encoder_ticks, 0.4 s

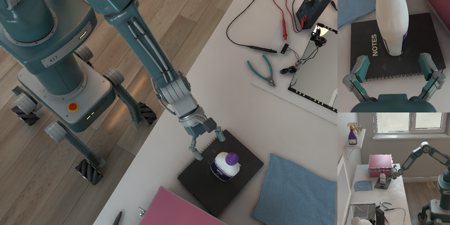R joints -8 48 98 38 -25 156, 707 42 833, 81 -16 -56, -19 -98 0, 70. Camera 740 -205 1578, -23 32 -92, 77 64 2
1958,2598,3158,2483,1759,3820,70

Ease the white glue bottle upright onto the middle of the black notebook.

1940,2489,3265,2556,1779,3758,70
